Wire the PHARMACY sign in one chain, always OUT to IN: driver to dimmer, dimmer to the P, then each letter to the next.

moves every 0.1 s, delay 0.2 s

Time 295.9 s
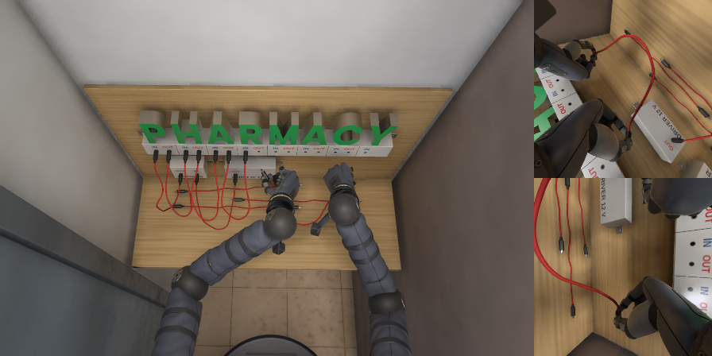C567 R555771359558576531443511581002t514533624i517555626m506545563r490542556l478542551e578783281 L500762360446546570416463460002t515467624i516445626m507455563r490457556l478458551e447771293

R486468491506483496500 L493482492494516506500t501488496i502511496e476475509
R485470492506483497500 L492483489494516506500t501490497i501509497e476475508
R485472492506484497500 L491483488494516506500t502488496i502511496e477476506
R485473492506484496500 L491483490494515506500t502486496i502513495e483480504
R486476492506484497500 L493488501495513505500t502484495i503515494
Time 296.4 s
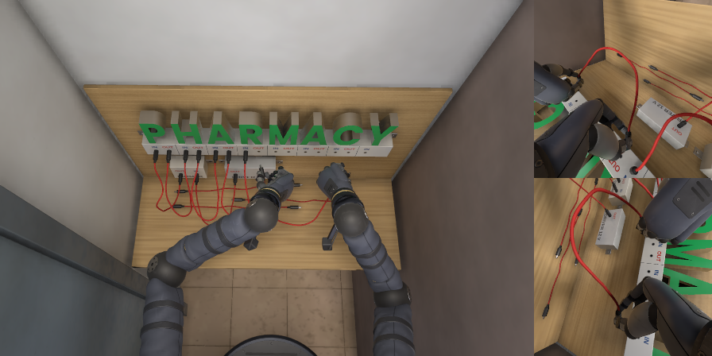C567 R547753355550566556421509560002t514533624i517555626m506545563r490542556l478542551e580777284 L497752355463549579414450491001t515466624i516445626m507455563r490457556l478458551e434757297

R487479494505486497500 L495493513496510504500i503516494
R490484496504489498500 L498498518498506502500t502483494i503516493
R493489497502492499500 L500501517
R497494498501496499500 L500502510
L500500503
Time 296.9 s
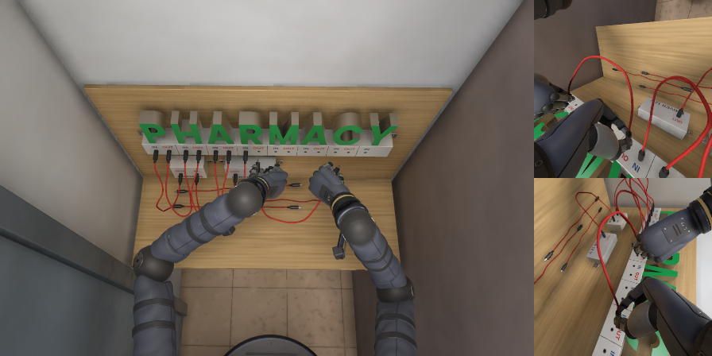C567 R540741352537558573409509540002t514533624i517555626m506545563r490542556l478542551e581773287 L495747359475552582418444510001t515466624i517445626m507455563r490457556l478458551e433752298

hold
R500500500
Lt504481493i503518493
L500499501499499500500t504479492i504520491
L501498502498498500500t504478492
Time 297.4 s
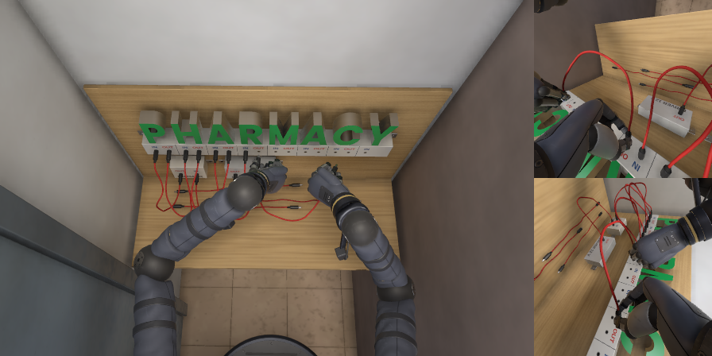C567 R539740352536557574408509538002t514533624i517555626m506545563r490542556l478542551e581773287 L495748361475552582418444510001t515466624i517445625m507455563r490457556l478458551e433752299

L502498503497497500500i503521491
L502498503497497500500
L501498502498498501500
L500499502499498501500e499493501
L500499503499499500500e495490501
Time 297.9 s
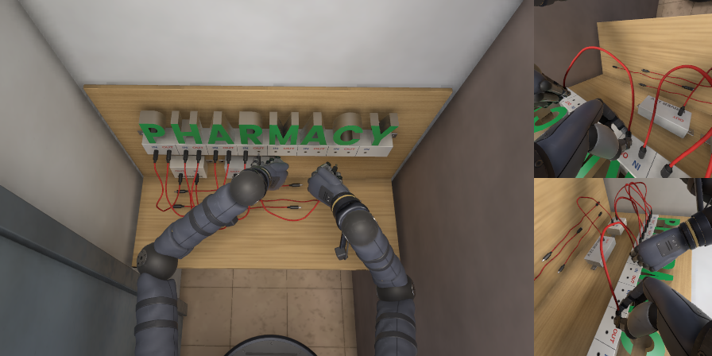C567 R539740352536557574408509538002t514533624i517555626m506545563r490542556l478542551e581773287 L495747362471555578417445509000t515465624i516445626m507455563r490457556l478458551e436750300

L499500505e495491501
L500500505
L500500504
Lt504477490i504523489
L499501503
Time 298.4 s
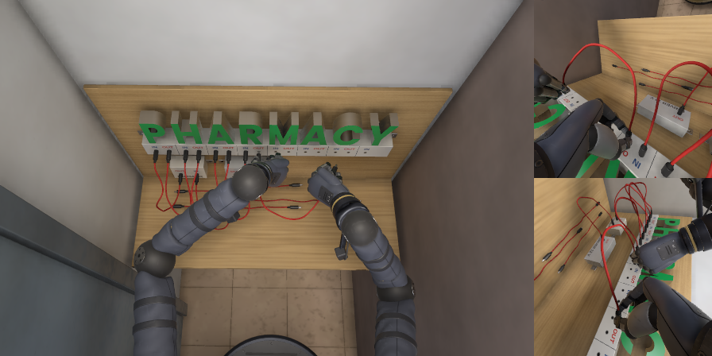C567 R539740352536557574408509538002t514533624i517555626m506545563r490542556l478542551e581773287 L495747364470556577417444509000t515465624i517445626m507455563r490457556l478458551e434746300

hold
hold
L499500504
L499500505t503479492i504521491
L498500506t503480492i504520491
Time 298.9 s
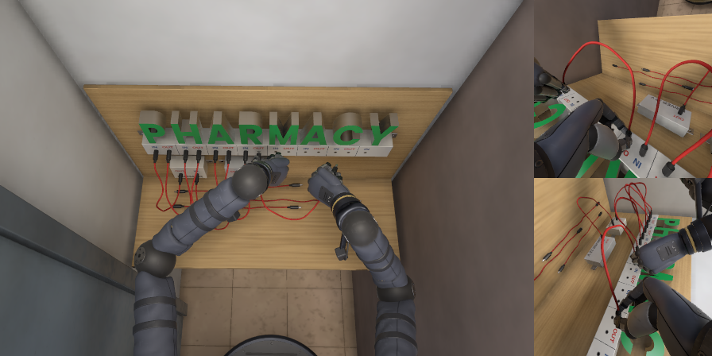C567 R539740351536557574408509538002t514533624i517555626m506545563r490542556l478542551e581773287 L495747364470556577417444509000t515465624i516445626m507455563r490457556l478458551e435746300

L498501507t503481493i504519492
Lt502481493
Lt502482493
Lt501482493i504518492
hold
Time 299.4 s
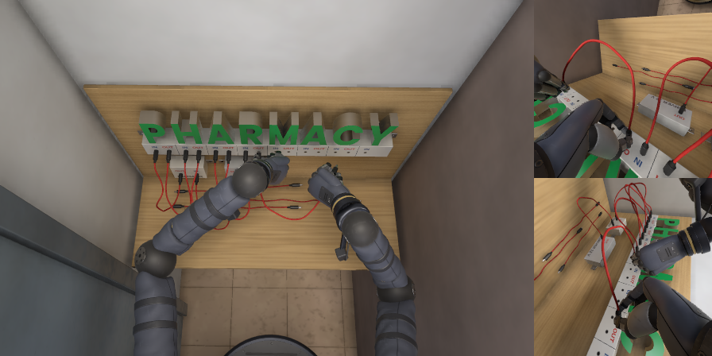C567 R539740351536557574408509538002t514533624i517555626m506545563r490542556l478542551e581773287 L496746365471556577417444509000t517464624i516445626m507455563r490457556l478458551e435746300

Lt500483494
Lt501483494i493519491
Lt503487496i491513494
hold
Li498515493
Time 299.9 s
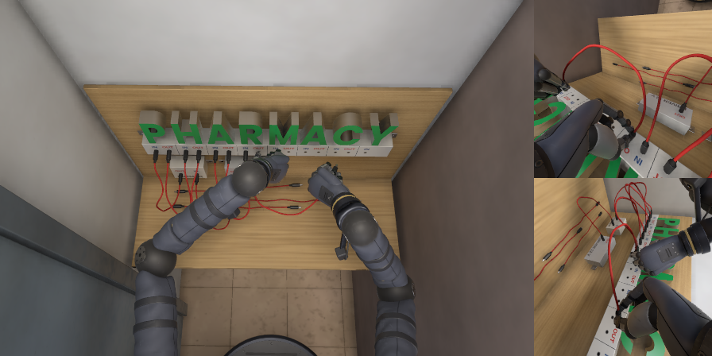C567 R539740352536557574408509538002t514533624i517555626m506545563r490542556l478542551e581773287 L495746366470556577417444508000t512461622i525449625m507455563r490457556l478458551e435746300

Lt504492497i501511495
Lt503504502i499496501m499502509r500502508l501502507
L499501502t504498500i500501499m499502510r500502509
L501501504m500501507r500501506l501502505
L501501504m500500501
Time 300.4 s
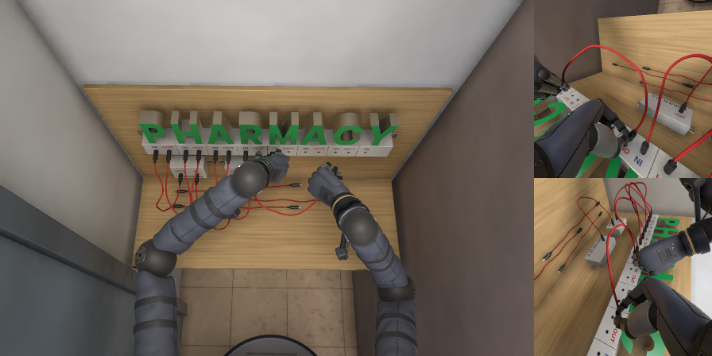C567 R539740352536557574408509538002t514533624i517555626m506545563r490542556l478542551e581773287 L495746366470556577417444509000t512460623i517449624m506456567r490459559l478460554e435745300

Lm500500498r500500498l500500499
L499501502m500500498
Ll500500499
hold
Lm500500499
Lt503499500i500501500m500500501
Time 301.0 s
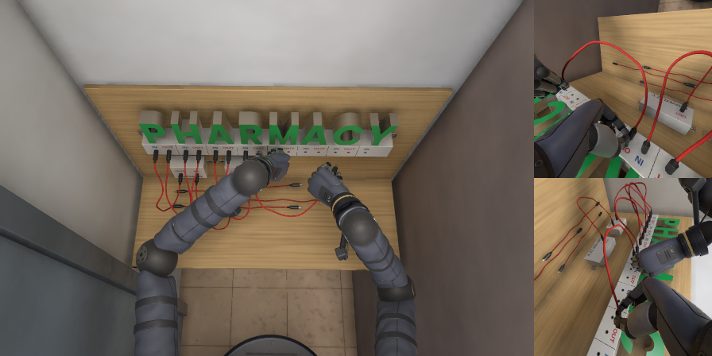C567 R539740352536557574408509538002t514533624i517555626m506545563r490542556l478542551e581773287 L496746367470556577417444509000t513460623i517448624m506457570r490459562l479461556e436745300

Lt502502501i499497501m500500502r500500502l500500502
L500500500t502507501i499492501
Lt502512502i498489501m500500502
Lt503513502m500500502r500500502l500500502
Lt501508501i499494501m500500502
Lt500501500m500500502r500500502
L500500496501500500500
L499501493503499500500i500499500
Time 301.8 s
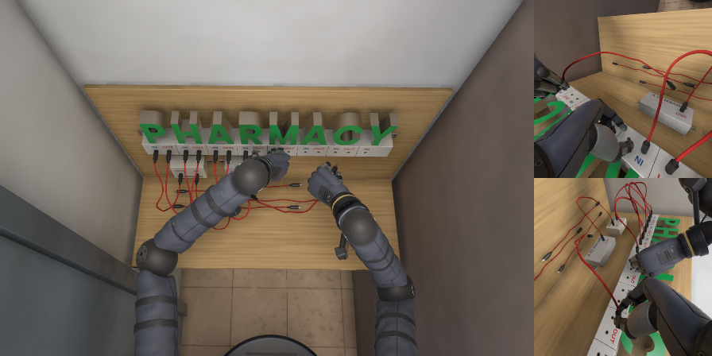C567 R539740352536557574408509538002t515534624i517555626m506545563r490542556l478542551e581773287 L496747367470556577417444509010t515472625i515437626m506456573r490459565l478461559e436745301

L498502490505499500500
L497502489506499500500
L497502490506499500500
L498501492504499500500
L500501496502499500500
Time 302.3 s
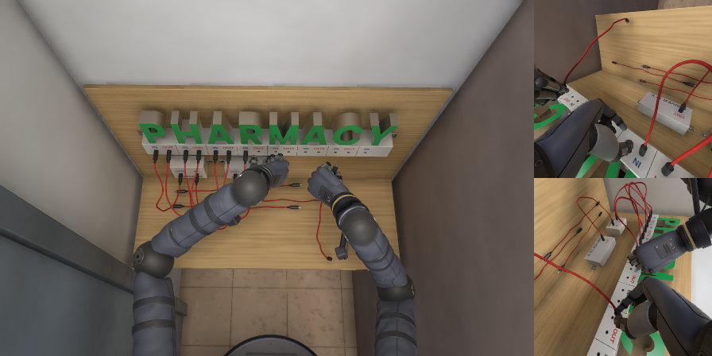C567 R539740352536557574408509538001t514534624i517555626m506545563r490542556l478542551e581773287 L495747363469550581417444503009t515471624i515436626m506456574r490459566l478461560e431749299

L500500499
hold
hold
hold
hold
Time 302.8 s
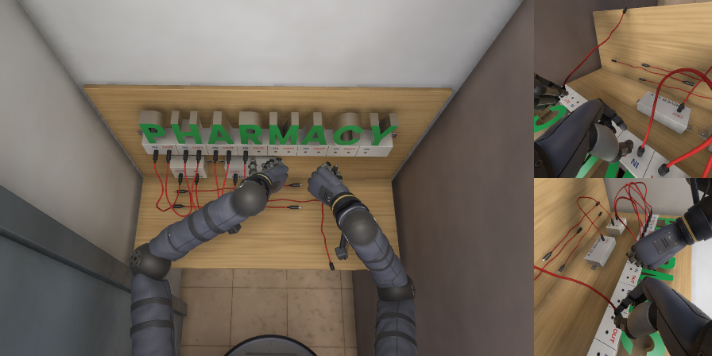C567 R539740352536557574408509538001t514534624i517555626m506545563r490542556l478542551e581773287 L495747361468548582417444501009t515471624i515436626m506456574r490459566l478461560e431750299

hold
Le510512499
Le522525497
Le529530495
L501500500500500500500e532528494
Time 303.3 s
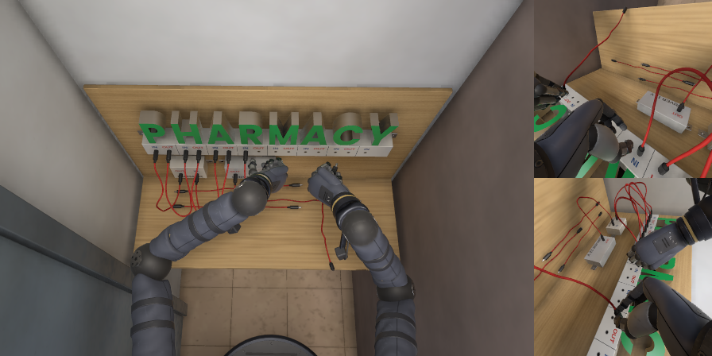C567 R539740352536557574408509538001t514534624i517555626m506545563r490542556l478542551e581773287 L494747361468548582417444501009t515471624i515436626m506456574r490459566l478461560e435755298

Le533525493
L500500499e535523491
Le536520490
Le535516489
hold
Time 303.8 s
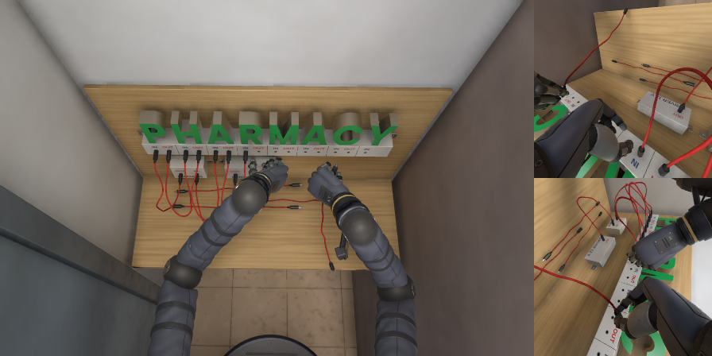C567 R539740352536557574408509538001t514534624i517555626m506545563r490542556l478542551e581773287 L495747361469548582417444501009t515471624i515436626m506456574r490459566l478461560e453768294

Le509503497
L499500500
hold
hold
R490498499 L500509499500498497500t500505500i500495500e492507497
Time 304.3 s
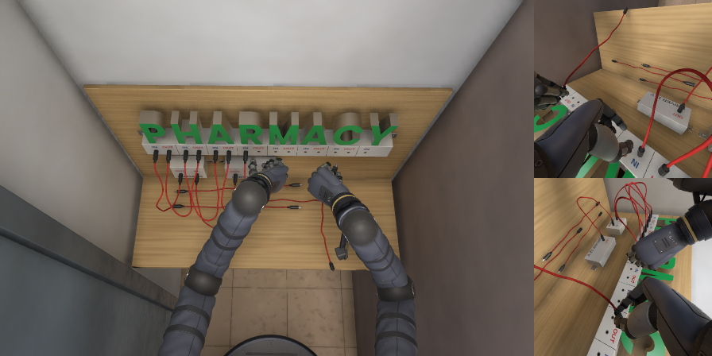C567 R539740352536557574408509538001t514534624i517555626m506545563r490542556l478542551e581773287 L494747361468548582417444501009t515471624i515436626m506456574r490459566l478461560e460770292

R478496498 L499520497501496494500e483515494
R466495497e490487510 L497532494501494492500t500504500e473522489
R459494497e495479513 L497541492501494491500e465524486
R457493497t502510497i501489496r500501500e496472515 L500546489501494492500e461523484
R457494496i501490496e495468515 L502548486501495493500e461520483
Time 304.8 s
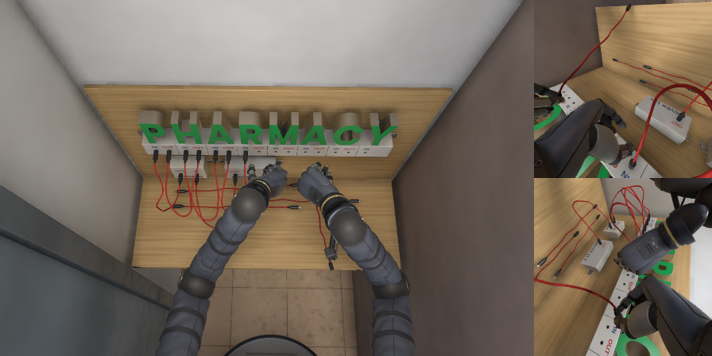C567 R529738351536557574408509538001t514534624i517555626m506545563r490542556l478542551e577767291 L494758360467550580413452494016t515475625i515432626m506456574r490459566l478461560e449779288

R457494496t502511497i502488496e494464514 L503548484501496494500e464517482
R456494496t502513496i502486495e492462513 L504548482501496495500e475520478
R456493497t502515495i502485494e488460512 L504547481500497495500e487525473
R457493497t503517495i503483493e482467509 L504546479500497496500
R458493496t503519493i504481492e471479506 L504544476501496496500
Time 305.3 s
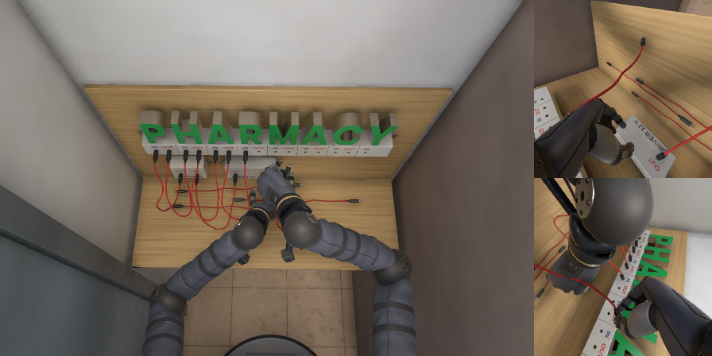C567 R505735349536557574408509538001t514534624i516555626m506545563r490543556l478542551e572747299 L495784351466552578409462486016t515475624i515432626m506456574r490459566l478461560e434790276

R459496496500500501500t503517494i503484493m500500499r500500499e466487504 L502540472501496495500
R471505497500504502500t502511497i501489496e473498501 L499530468501496495500
R488515498500508503500t503509498i502491497e485507499 L497519467501496495500
R511521500500510504500 L497507471500496496500
R529525501499511504500 L497501478500497498500
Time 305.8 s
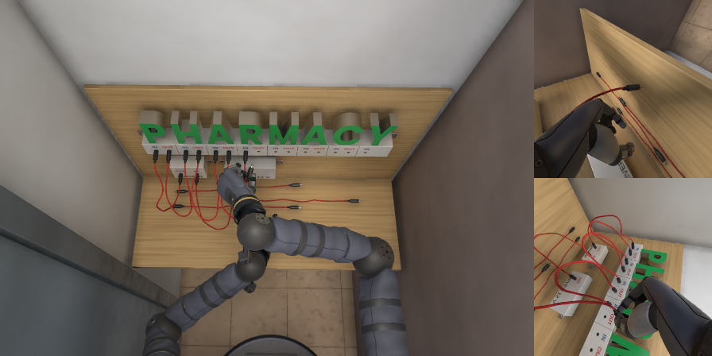C567 R486735348538558572410508542001t513534624i516555626m506545563r490543556l478542551e558742300 L496804336466554577407471479016t515475624i515432626m506456574r490459566l478461560e429802258

R536525503499511504500t502510497 L499498489500499499500
R536526503499510504500
R535526502499510504500
R535526502499511503500
R535525502499511503500
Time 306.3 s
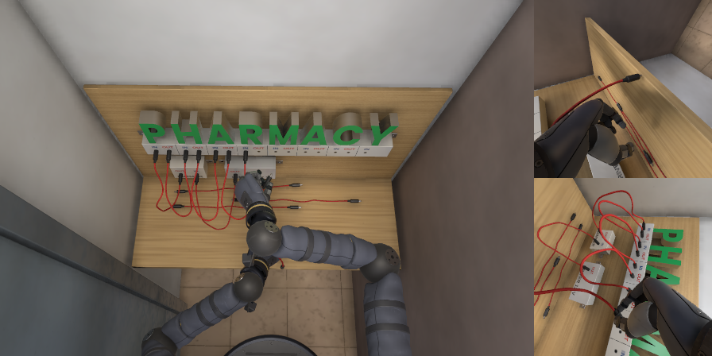C567 R501749348547562563419502559001t514534624i517555626m506545562r490543556l478542551e570753297 L495805328466556576406474476016t515475624i515432626m506456574r490459566l478461560e428804254

R534525502499510503500
R531522502500509503500
R526518501500508502500
R518513501499506502500
R512509501499504501500
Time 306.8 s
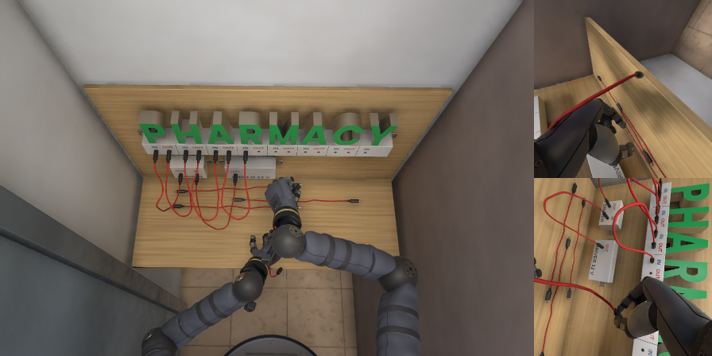C567 R520762349554566553431498573001t514534624i517555626m506545562r490543556l478542551e582762292 L495805328465556576406474476016t515475624i515432626m506456574r490459566l478461560e428804254

R506504500
R502501500
hold
hold
hold
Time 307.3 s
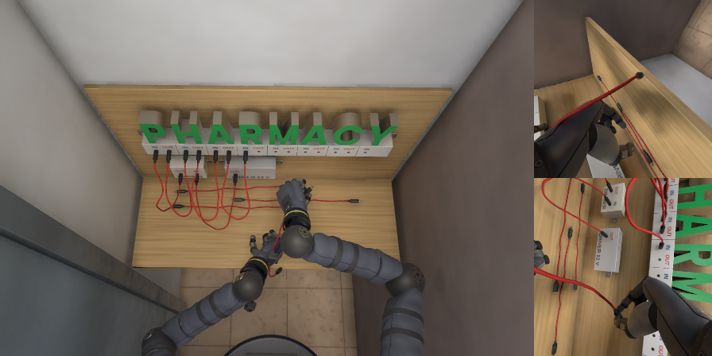C567 R524765349555567549435498576001t514534624i517555626m506545562r490543556l478542551e584764291 L495805328465556576406474476016t515475624i515432626m506456574r490459566l478461560e428804254

Re491514496
Re480530491
Rt503511497e473536487
Re469535486
Rt503510497e467532484
Re464529482
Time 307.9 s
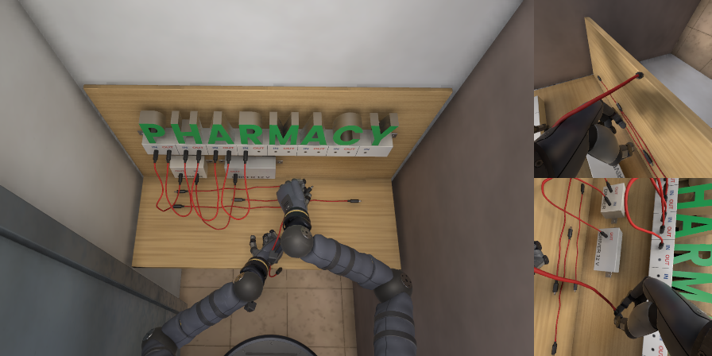C567 R524765349555567549435498576001t514534624i517555626m506545562r490543556l478542551e574778286 L495805328465556576406474476016t515475624i515432626m506456574r490459566l478461560e428804254

Re462526481
Rt502511497i501489496e460523481
Re471514486
Rt502512496i501488495
Rt503511497i502490497
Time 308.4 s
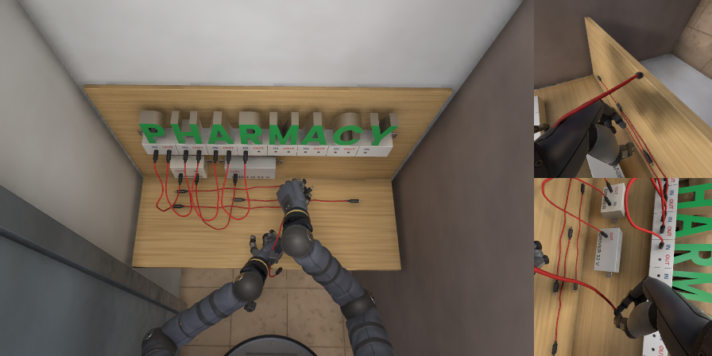C567 R524765349555568549435498576001t514534624i516555626m506545562r490543556l478542551e555790276 L495805328465556576406474476016t515475624i515432626m506456574r490459566l478461560e428804254

Rt503510497i502491497
hold
Rt502509497
R500500500500501500500
R505504500500502501500e508500501
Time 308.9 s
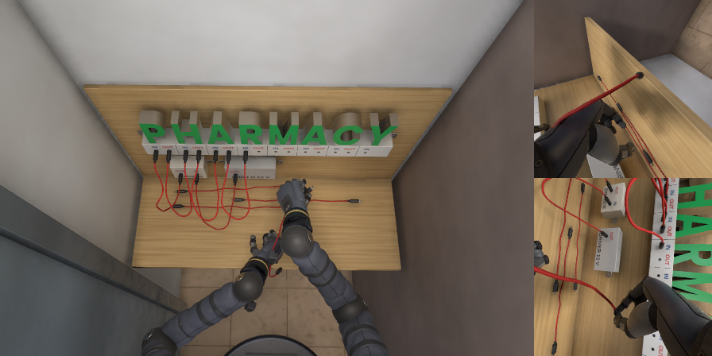C567 R524765349555567549435498576001t515534624i517555626m506545562r490543556l478542551e555790276 L495805328465556576406474476016t515475624i515432626m506456574r490459566l478461560e428804254

R511508500500504501500e519500501
R518512501500506502500e525500500
R522515502500507503500e529501498
R528520502500508503500e538500497
R533524502499509503500e539500494
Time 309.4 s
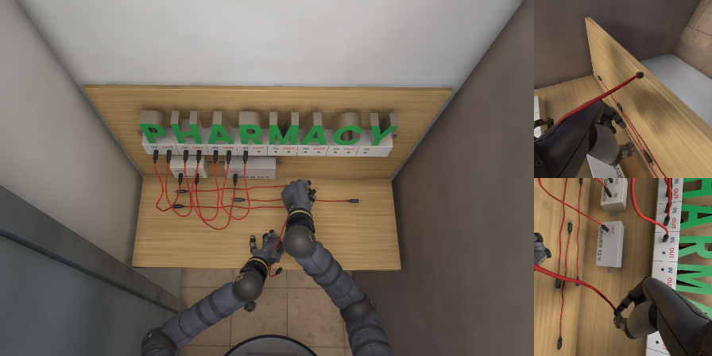C567 R530769349557568545441497580001t515534624i517555626m506545562r490543556l478542551e565790276 L495805328465556576406474476016t515475624i515432626m506456574r490459566l478461560e428804254

R536525502499510504500e529505488
R535525502499510504500
R530522502499509503500
R525518501499508502500
R519513501500506502500
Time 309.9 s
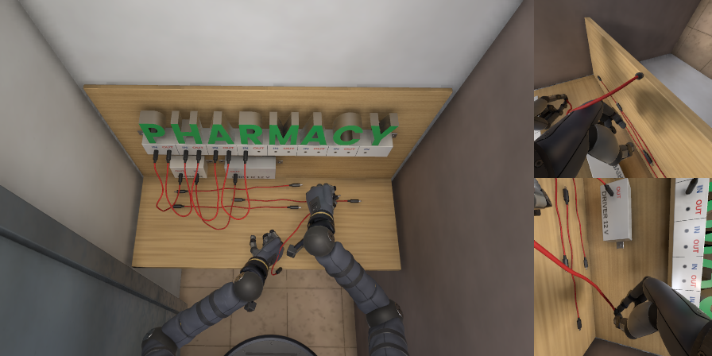C567 R548782350560573534456494590001t515534624i517555626m506545562r490543556l478542551e579793270 L495805328465556576406474476016t515475624i515432626m506456574r490459566l478461560e428804254

R513509501500504501500
R506504500500502500500
hold
hold
hold
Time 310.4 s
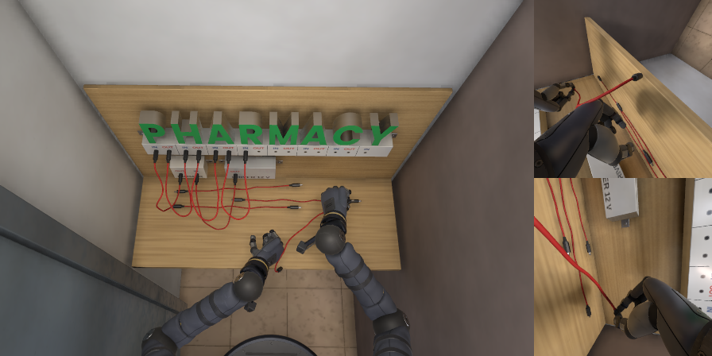C567 R555788350561574529463494593001t515534624i517555626m506545562r490543556l478542551e582795267 L495805328465556576406474476016t515475624i515432626m506456574r490459566l478461560e428804254

R500500500
Re488507496
Re474514491
R499500500e467515489
Re465513489
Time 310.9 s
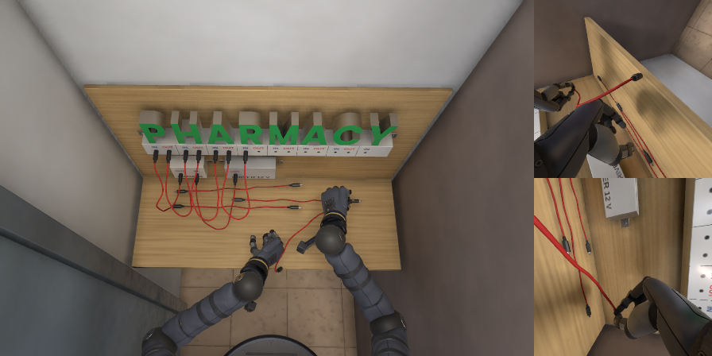C567 R555788350560574529463494593001t515534624i517555626m506545562r490543556l478542551e576798265 L495805328465556576406474476016t515475624i515432626m506456574r490459566l478461560e428804254

Re464511489
Re471508491
hold
hold
hold
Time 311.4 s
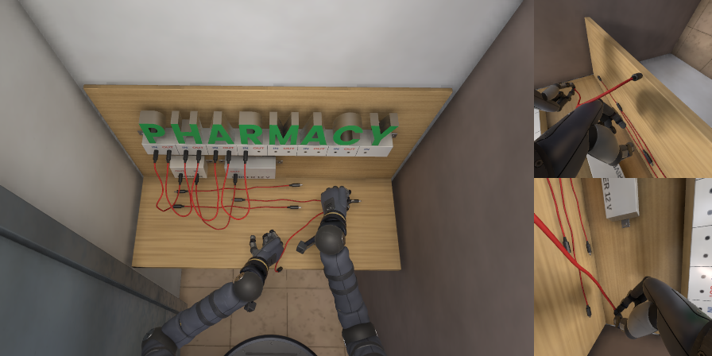C567 R555788350561574529463494593001t515534624i517555626m506545562r490543556l478542551e561803260 L495805328465556576406474476016t515475624i515432626m506456574r490459566l478461560e428804254

R506504500500501500500e509500499
R512508501500503501500e520499499
R518513501500505502500e529498499
R523516501500506503500e535496499
R529520502499508503500e533497496
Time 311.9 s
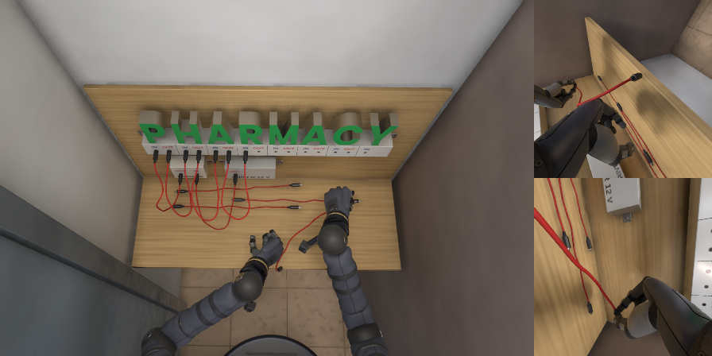C567 R560791351561575526467494594001t515534624i517555626m506545562r490543556l478542551e569802260 L495805328465556576406474476016t515475624i515432626m506456574r490459566l478461560e428804254

R533522502499510503500e521499493
R530522502499509503500
R526519501500508503500
R519513501500506502500
R513509501500504501500
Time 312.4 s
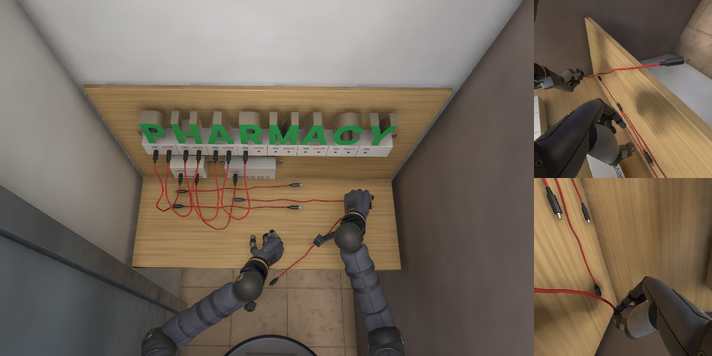C567 R575802351560579516483493598001t515534624i517555626m506545562r490543556l478542551e580802256 L495805328465556576406474476016t515475624i515432626m506456574r490459566l478461560e428804254

R506504501
hold
hold
hold
hold
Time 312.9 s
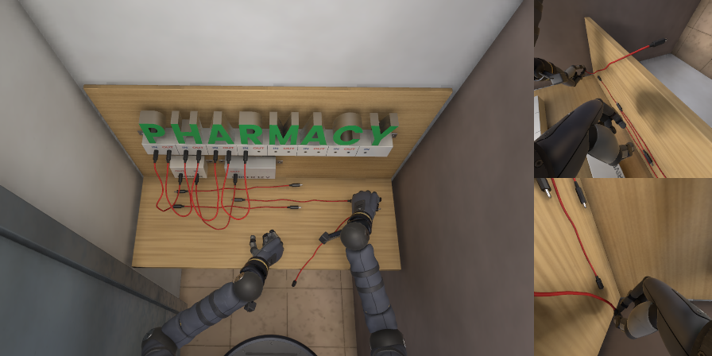C567 R579805352560579513487493599001t515534624i517555626m506545562r490543556l478542551e580803255 L495805328465556576406474476016t515475624i515432626m506456574r490459566l478461560e428804254

Re490503499
Re479507497
Re473507497
Re476506497
hold
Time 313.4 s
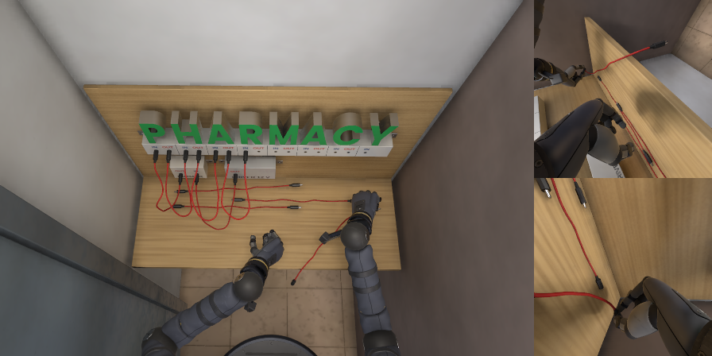C567 R579805352559579514487493599001t515534624i517555626m506545562r490543556l478542551e573805255 L495805328465556576406474476016t515475624i515432626m506456574r490459566l478461560e428804254

hold
hold
hold
R505503500499501501500e507498500
R511507500499503501500e517497501
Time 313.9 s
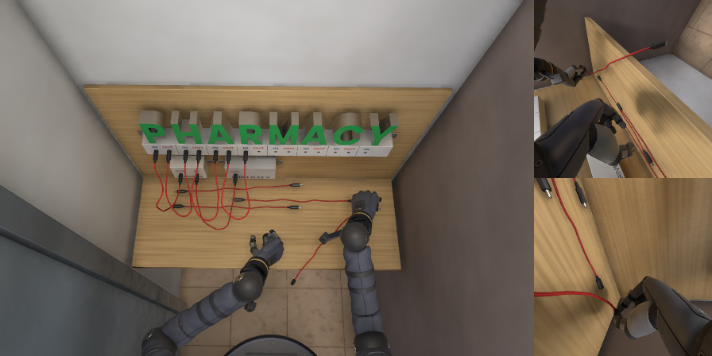C567 R579805352560579513487493599001t515534624i517555626m506545562r490543556l478542551e570805254 L495805328465556576406474476016t515475624i515432626m506456574r490459566l478461560e428804254

R517511501500505501500e522496500
R520514501500506502500e522496499
R521514501499506503500e515497498
R518512501500505502500
R511507501500503501500
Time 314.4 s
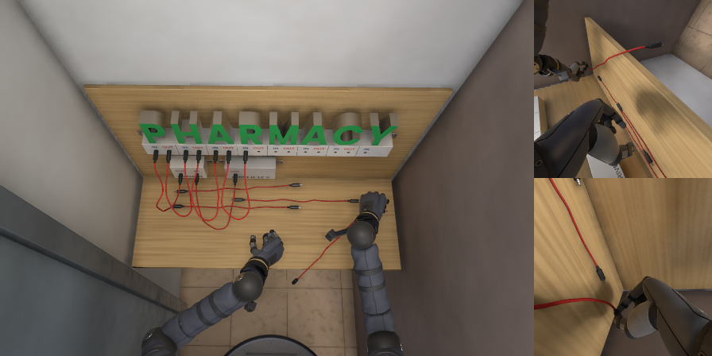C567 R587811352558581507495494600001t515534624i517555626m506545562r490543556l478542551e579804254 L495805328465556576406474476016t515475624i515432626m506456574r490459566l478461560e428804254

R504503500
hold
hold
hold
hold
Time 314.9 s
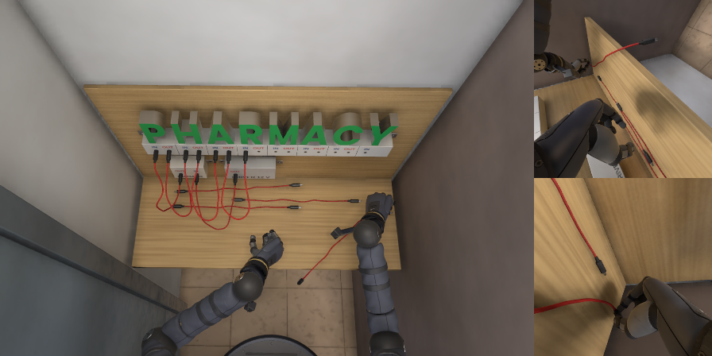C567 R590813352557582506498494600001t515534624i517555626m506545562r490543556l478542551e580804253 L495805328465556576406474476016t515475624i515432626m506456574r490459566l478461560e428804254

hold
hold
hold
hold
L500499501501496499500
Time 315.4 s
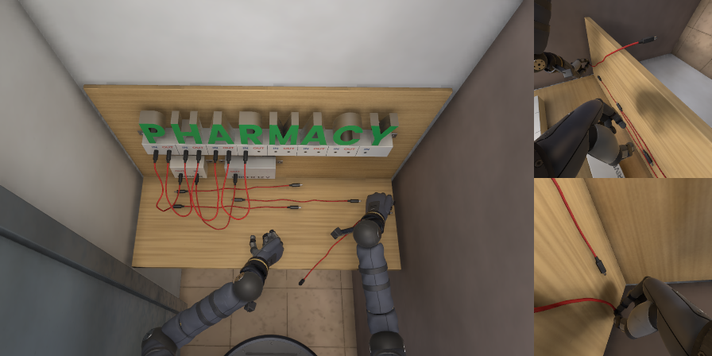C567 R590813352557582506498494600001t515534624i517555626m506545562r490543556l478542551e580804253 L495805328465556576406474476016t515475624i515432626m506456574r490459566l478461560e428804254

L500498502502493498500
L500498503502489498500
L500497504503486497500
L500496505504484497500e516502503
L499496506504484497500e512498509
